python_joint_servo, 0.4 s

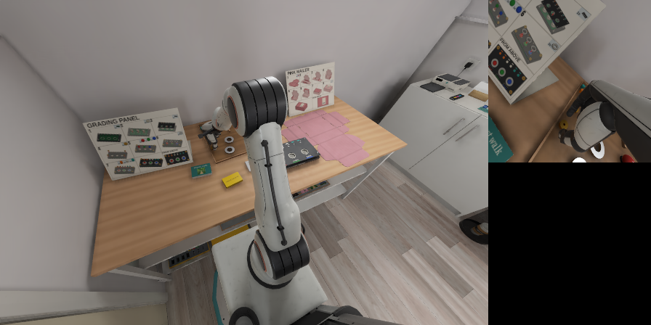R joints 3 29 104 38 16 -57, 720 27 42, 1 1 -100, 98 21 1, 19, tips 22 38 177, 22 95 178, 9 62 105, -15 57 94, -30 55 85. Torso joints 471. Base. Camera 12 126 731, 58 -25 -78, -40 -92 0
arm.servo_j([0.047, 0.501, 1.816, 0.657, 0.287, -0.989])
arm.gripper.move(0.019)
arm.move_thumb(0.022, 0.038, 0.177)
arm.move_index(0.022, 0.095, 0.178)
arm.move_middle(0.009, 0.062, 0.105)
arm.move_ring(-0.015, 0.057, 0.094)
arm.move_little(-0.030, 0.055, 0.085)
torso.move(0.471)
base.move(0.000, 0.000, 0.000)

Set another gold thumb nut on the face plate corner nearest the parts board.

arm.servo_j([0.045, 0.522, 1.823, 0.749, 0.261, -1.065])
arm.gripper.move(0.017)
arm.move_thumb(0.021, 0.039, 0.176)
arm.move_index(0.021, 0.094, 0.178)
arm.move_ring(-0.014, 0.057, 0.094)
arm.move_little(-0.030, 0.055, 0.084)
